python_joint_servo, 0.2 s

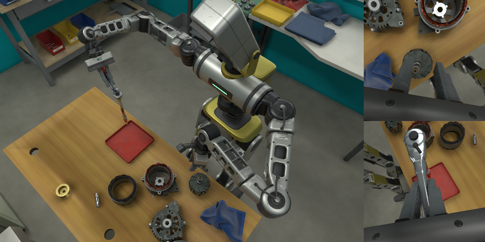R joints 77 91 -64 95 -50 91 -70, 368 -387 379, 11 64 -76, 98 -18 -1, 13. L joints 77 38 -85 137 -114 90 56, 320 77 235, 24 -11 -97, -65 -75 -7, 32. Torso joints 473. Base. Camera 655 383 1176, -39 -43 -82, -74 68 0
right.servo_j([1.340, 1.590, -1.111, 1.661, -0.867, 1.593, -1.227])
right.gripper.move(0.013)
left.servo_j([1.352, 0.657, -1.490, 2.387, -1.982, 1.578, 0.979])
left.gripper.move(0.032)
torso.move(0.473)
base.move(0.000, 0.000, 0.000)

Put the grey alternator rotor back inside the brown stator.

right.servo_j([1.341, 1.590, -1.109, 1.658, -0.865, 1.596, -1.227])
right.gripper.move(0.000)
left.servo_j([1.359, 0.775, -1.461, 2.495, -1.980, 1.574, 0.984])
